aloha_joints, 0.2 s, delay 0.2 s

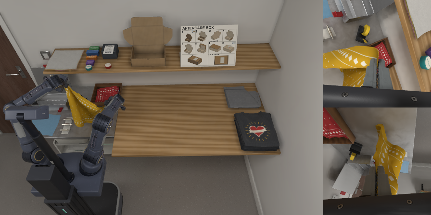R joints 20 4 5 105 27 59 -114, 445 -229 1104, 34 60 -72, -94 20 -28, 2. L joints -18 29 54 70 -75 98 -57, 483 22 1315, 67 16 -72, 71 -42 57, 2. Torso joints 518. Base. Camera -742 -705 2449, 66 3 -75, 1 -100 -3
[-0.323, 0.503, 0.947, 1.214, -1.300, 1.717, -0.990, 0.02, 0.353, 0.063, 0.093, 1.824, 0.469, 1.030, -1.993, 0.02, 0.518, 0.000, 0.000, 0.000]

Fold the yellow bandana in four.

[-0.245, 0.450, 0.977, 1.270, -1.171, 1.701, -0.864, 0.00, 0.315, -0.045, 0.117, 1.754, 0.239, 1.082, -1.839, 0.00, 0.518, 0.000, 0.000, 0.000]
